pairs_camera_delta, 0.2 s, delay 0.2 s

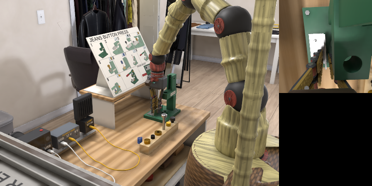R 88 82 1515, 0 93 36, 83 20 -52, 14. Base. Camera 668, 0 -93 -36

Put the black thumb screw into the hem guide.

position x=+1 y=-26 z=-13 grip=+24 | base forward=+0 left=+0 turn_left=+0.0
